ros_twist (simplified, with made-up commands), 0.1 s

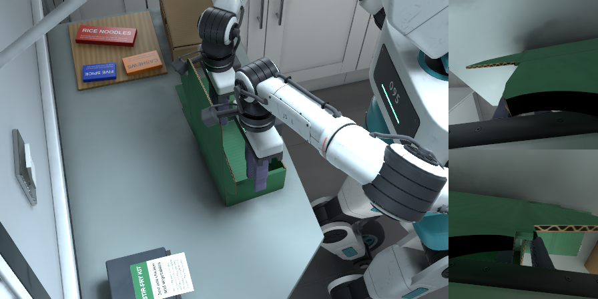R 463 -147 956, 0 0 -100, 19 -98 0, 26. L 420 64 1002, -2 9 -100, 19 -98 -9, 25. Base. Camera 577 657 1931, -9 -58 -81, -99 15 0

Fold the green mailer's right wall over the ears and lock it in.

right_twist: {linear: {x: 0.006, y: -0.028, z: 0.169}, angular: {x: 0.00, y: 0.00, z: 0.05}}
right_gripper: {position: 0.026}
left_twist: {linear: {x: 0.000, y: 0.000, z: 0.000}, angular: {x: 0.00, y: 0.00, z: 0.00}}
left_gripper: {position: 0.026}
cmd_vel: {linear: {x: 0.000, y: 0.000}, angular: {z: 0.00}}
